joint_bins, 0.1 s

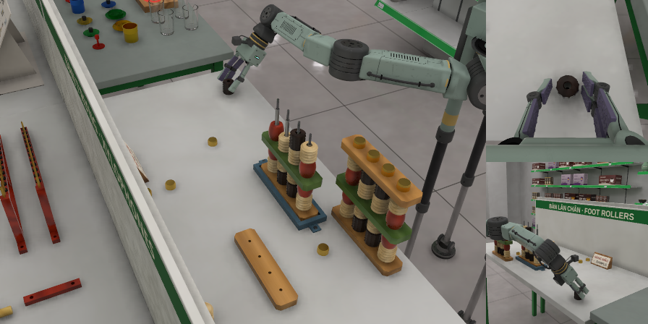R joints 43 95 100 60 -59 -86 86, 583 -657 41, 63 -12 -77, -19 -98 0, 53. Torso joints 619. Base. Camera 1487 627 1021, -46 -61 -64, -80 60 0

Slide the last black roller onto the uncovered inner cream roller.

127 128 128 129 128 128 128 27 128 128 128 128
